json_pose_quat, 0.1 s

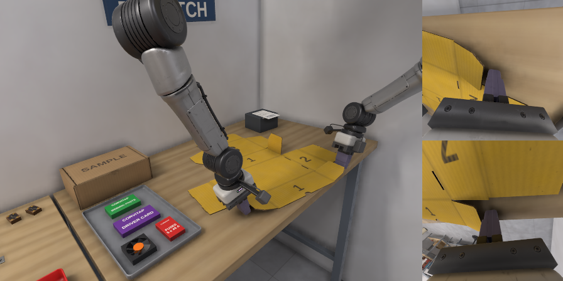R 114 -245 868, -20 26 -94, 57 -75 -33, 0. L -135 85 868, 20 -27 -94, -57 75 -33, 0. Base. Camera -725 72 1321, 91 14 -39, 12 -99 -6
{"right": {"position": [0.114, -0.245, 0.868], "rotation": [0.160, -0.934, -0.315, 0.054], "gripper": 0.000}, "left": {"position": [-0.135, 0.085, 0.868], "rotation": [0.054, -0.313, 0.934, -0.160], "gripper": 0.000}, "base": [0.000, 0.000, 0.000]}

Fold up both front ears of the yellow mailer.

{"right": {"position": [0.109, -0.238, 0.868], "rotation": [0.172, -0.932, -0.314, 0.057]}, "left": {"position": [-0.131, 0.079, 0.868], "rotation": [0.055, -0.313, 0.933, -0.169]}}
